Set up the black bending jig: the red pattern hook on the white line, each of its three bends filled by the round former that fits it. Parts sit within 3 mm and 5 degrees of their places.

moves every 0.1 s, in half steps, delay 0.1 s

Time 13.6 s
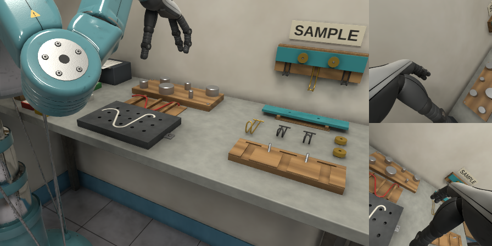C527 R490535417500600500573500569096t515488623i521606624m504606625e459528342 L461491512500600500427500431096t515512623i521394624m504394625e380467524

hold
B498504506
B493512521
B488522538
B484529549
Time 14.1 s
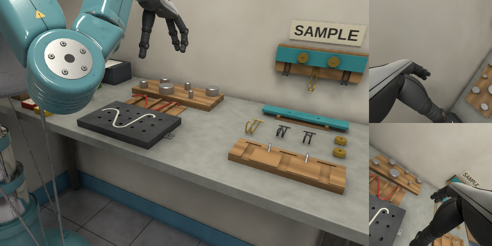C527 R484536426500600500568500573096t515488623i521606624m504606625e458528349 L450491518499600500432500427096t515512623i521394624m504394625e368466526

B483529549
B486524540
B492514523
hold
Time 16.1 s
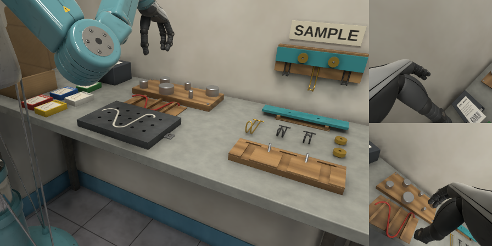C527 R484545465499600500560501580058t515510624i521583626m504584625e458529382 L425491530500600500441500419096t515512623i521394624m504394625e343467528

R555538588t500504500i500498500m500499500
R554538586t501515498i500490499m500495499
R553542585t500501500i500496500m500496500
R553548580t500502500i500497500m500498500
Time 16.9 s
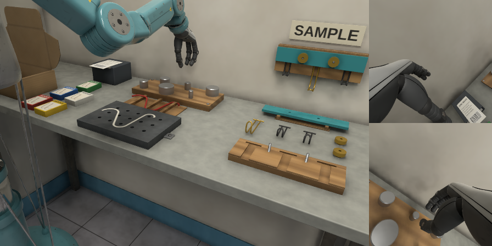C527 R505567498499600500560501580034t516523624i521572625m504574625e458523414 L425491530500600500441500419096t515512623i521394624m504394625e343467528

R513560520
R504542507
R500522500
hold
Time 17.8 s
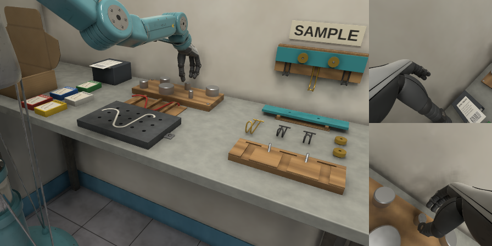C527 R506578501500600500561500580037t515521624i521573625m504573625e456522419 L425491530500600500441500419096t515512623i521394624m504394625e343467528

R501528502t500503500i500495500m500495500
R500518500t500503500i500495500m500495500
Ri500495500m500495500
Rt500503500i500495500m500495500
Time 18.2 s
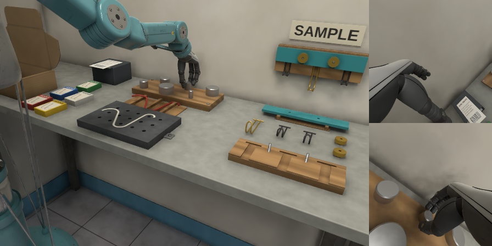C527 R507583501500600500561500580027t516525624i521566625m504567625e455522420 L425491530500600500441500419096t515512623i521394624m504394625e343467528

Rt500503500i500495500m500495500
Rt500503500i500495500m500495500
Rt499504500i500495500m500495500
Rt499499500i500500499m500498500
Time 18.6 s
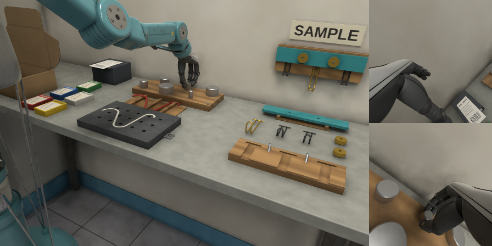C527 R507583501500600500561500580019t516527624i521561626m504561625e455522420 L425491530500600500441500419096t515512623i521394624m504394625e343467528

Rt500505499i500496499m500499499
Rt501511497i500493497m500498498
R500498500t501513497i499492498
R500486500m500497499
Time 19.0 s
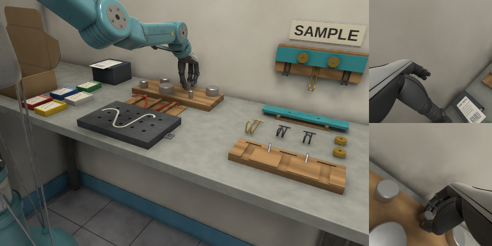C527 R507583501500600500561500580017t515528624i521560625m504560625e455522420 L425491530500600500441500419096t515512623i521394624m504394625e343467528

R500468500t501512497i499492498m500496499
R497446495
R493430485t501512497i500491497m500495498
R485436465t501514496i500490496
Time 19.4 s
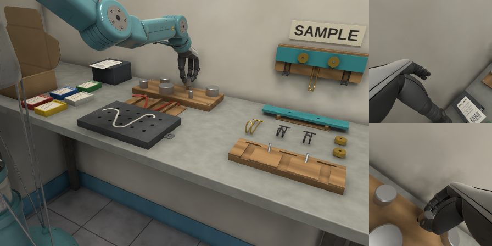C527 R506575500500600500561500580017t515528624i521560626m504560625e457523416 L425491530500600500441500419096t515512623i521394624m504394625e343467528

R471450443
R459474419i499491497
R453490407
R450498401
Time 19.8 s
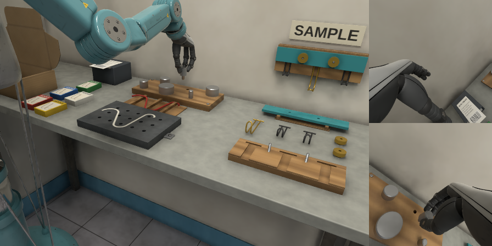C527 R501566489500600501561499579016t515529624i522559625m504560625e457528403 L425491530500600500441500419096t515512623i521394624m504394625e343467528

R450500401498500501500
R450502401
R452502400
R452502400
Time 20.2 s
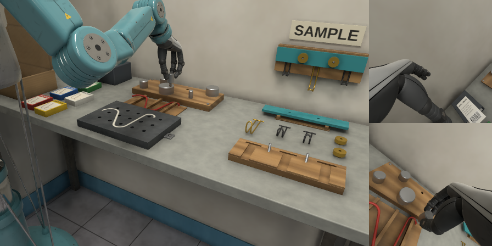C527 R489566465500600500561500580016t515529624i521560625m503560625e452533375 L425491530500600500441500419096t515512623i521394624m504394625e343467528

R451504403
R456516412
R462530425
R475544449
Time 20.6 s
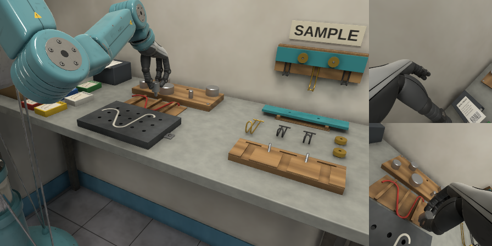C527 R479568446500600500561500580016t515529624i521560625m503560625e444530355 L425491530500600500441500419096t515512623i521394624m504394625e343467528

R487548472
R495540489
R498526497
R500514500
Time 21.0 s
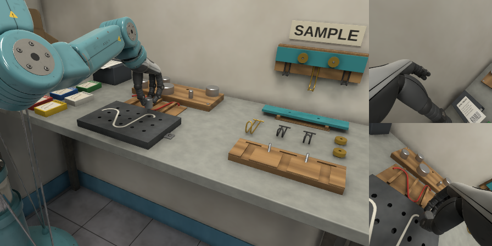C527 R476576440500600500561500579016t515529624i521560625m503560625e440530351 L425491530500600500441500419096t515512623i521394624m504394625e343467528

hold
hold
hold
R500500500502500499500
R498502501504500500500
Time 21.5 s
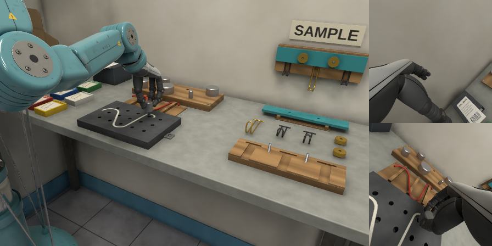C527 R476578440500600500561500579016t515529624i521560625m503560625e439530351 L425491530500600500441500419096t515512623i521394624m504394625e343467528

R498506501504500500500
R500510500
R500512500502500499500
R500512500
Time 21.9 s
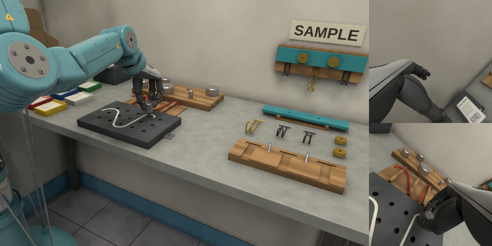C527 R476579440500600502561498579016t515529624i521560625m503560625e438531351 L425491530500600500441500419096t515512623i521394624m504394625e343467528

R500510500
R500510500
R500512500
R500510500
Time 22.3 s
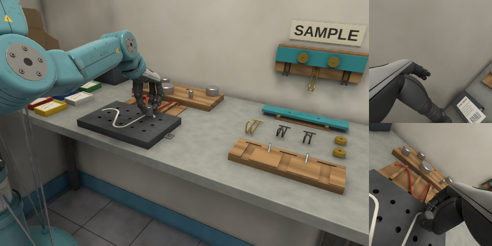C527 R476582440501600503561497579016t515529624i521560625m503560625e437531351 L425491530500600500441500419096t515512623i521394624m504394625e343467528

R500506500
hold
hold
R500498500t501507498i500495498m501498499
R500494500t500499500i500499500m500499500
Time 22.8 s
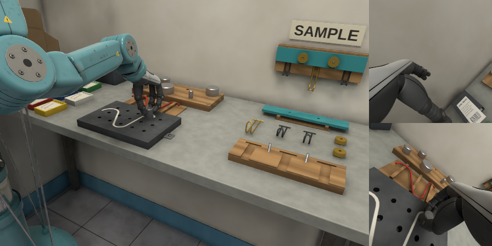C527 R476583440501600503561497579016t515529624i521560625m503560625e437531351 L425491530500600500441500419096t515512623i521394624m504394625e343467528

R500484500i500501500m500501500
R499472503t500499500i500502500m500502500
R499462513t500499500i500503500m500503500
R496458528t500497500i500505500m500505500
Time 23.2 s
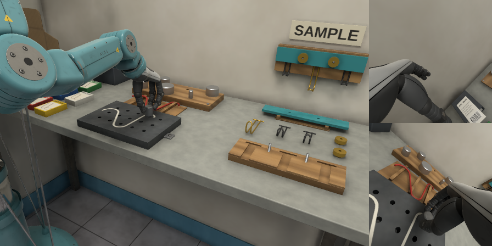C527 R476580441501600503561497579020t515527624i521561625m504562625e438531351 L425491530500600500441500419096t515512623i521394624m504394625e343467528

R491466553498500501500t500491500i500511500m500511500
R486478580t500487500i500515500m500515500
R484490595t500491500
R483496601t500496500
